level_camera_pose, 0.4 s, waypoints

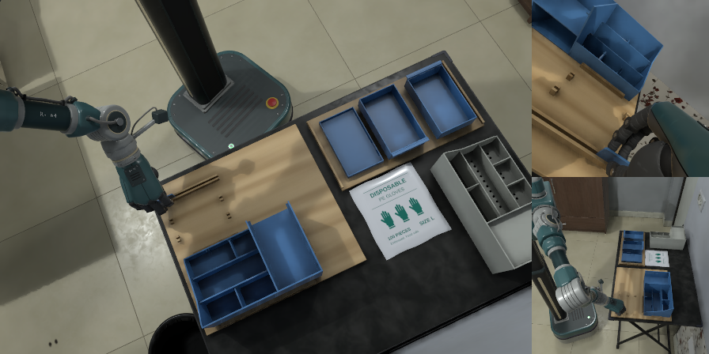R -330 966 251, 5 99 -11, 41 -12 -90, 8, tips 15 35 124, 24 58 125, 6 58 125, -10 40 66, -22 39 60. Base. Camera 1004, -10 95 29, 99 10 0
R417741313505599489541488410008t500500500i500500500m500500500r500500500l500500500 B500500500

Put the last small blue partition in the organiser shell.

R417742313505599489541488410000t500506500i500492500m500492500
